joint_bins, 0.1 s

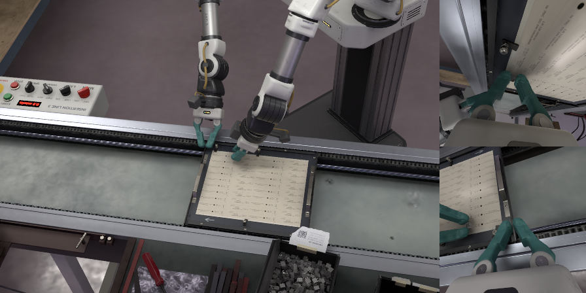R joints -1 80 46 71 -127 10 -107, 603 160 74, 54 54 -64, 71 -71 0, 2. L joints 13 53 -3 89 47 34 -98, 558 239 78, 29 -31 -90, 70 71 -1, 7. Torso joints 616. Camera 1048 1033 1191, -32 -57 -76, -83 55 -7

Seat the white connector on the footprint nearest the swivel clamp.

128 128 128 128 128 128 128 0 133 128 133 130 132 126 121 18 128
